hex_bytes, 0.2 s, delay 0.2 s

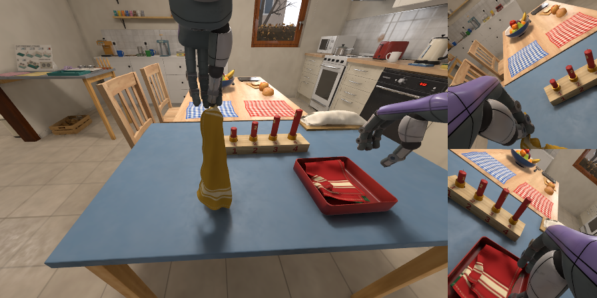R 324 194 267, 0 100 1, -5 -1 100, 40, tips 15 19 124, 21 74 125, 4 74 125, -12 75 122. L -18 79 261, -1 100 1, 20 1 -98, 0, tips 13 -48 123, 23 -46 124, 4 -50 127, -13 -47 122. Base. Camera 337, 0 57 82, 100 0 0

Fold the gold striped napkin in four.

80080080080080080094980080080080080080080080080080080080091F7CD8DA7FB7FA815FFF800800800800800800800800800800800800800800800
